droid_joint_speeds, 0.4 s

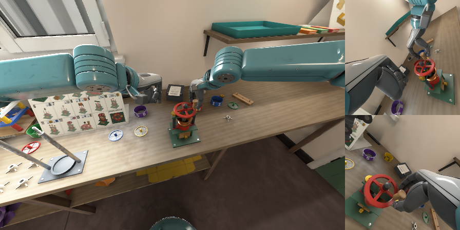R joints 120 33 -109 105 71 -60 66, 557 -99 209, -1 0 -100, 97 25 -1, 37, tips 15 21 124, 24 73 125, 7 73 125. L joints 106 41 -85 124 57 -66 66, 498 51 266, 18 -17 -97, -87 44 -24, 0, tips 21 -44 80, 18 -47 124, 6 -44 74. Torso joints 267. Base. Head 0 45. Camera 166 0 524, 71 0 -71, 0 -100 0

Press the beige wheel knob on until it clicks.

[0.00, 0.00, 0.00, 0.01, -0.01, 0.00, 0.01, 0.62, 0.000, 0.007, 0.000, 0.000, -0.005, 0.000, 0.000, -0.006, 0.000, 0.00, 0.00, 0.00, 0.00, 0.00, 0.00, 0.00, 1.00, 0.000, 0.000, 0.000, 0.000, 0.000, 0.000, 0.000, 0.000, 0.000, 0.000, 0.000, 0.000, 0.000, 0.00, 0.00]
